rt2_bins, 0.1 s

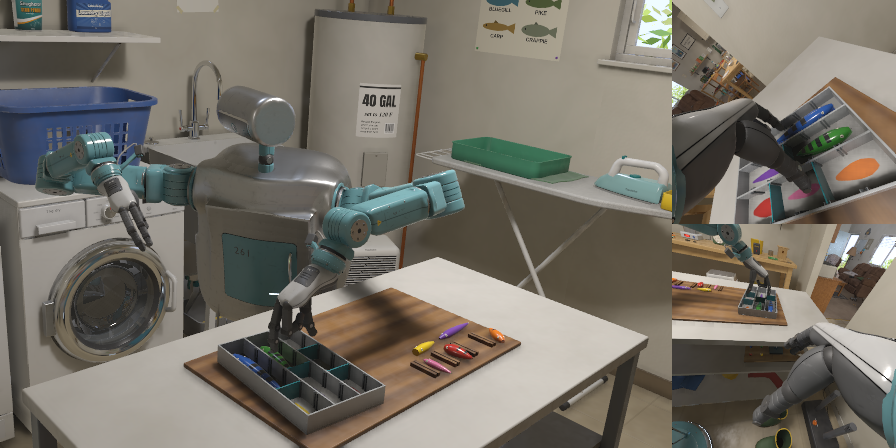R 439 -171 151, -24 41 -88, 87 50 0, 96, tips 15 -12 123, 21 106 124, 4 106 125. L 653 240 82, 0 -1 -100, -89 45 -1, 57, tips 15 3 124, 15 -95 125, 7 -43 74. Base. Camera 1762 556 674, -93 -21 -31, -25 97 7

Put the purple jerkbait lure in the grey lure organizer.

0 128 128 128 128 128 128 0 128 128 128 128 128 128 128 128 128 113 142 128 128 128 147 136 128 128 128 128 132 122 128 128 128 128 128 128
